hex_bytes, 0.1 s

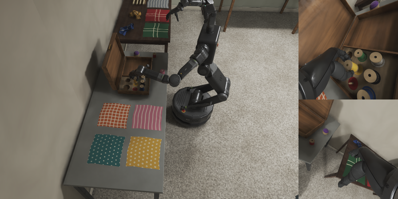R 230 1213 2046, 0 100 0, -99 0 17, 96, tips 15 -12 123, 21 106 124, 4 106 125, -13 107 122, -28 104 102. L -158 1433 1388, -1 100 0, 70 1 -71, 29, tips 15 -24 124, 24 -69 125, 6 -68 125, -10 -43 56, -22 -42 51. Base. Camera 2336, -1 78 62, 100 2 0

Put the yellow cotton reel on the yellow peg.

8008008008008008000008008008008008008008008008008008008008008008008007FA81B800800800D91800800800800800800800800800800800800800800800800800800
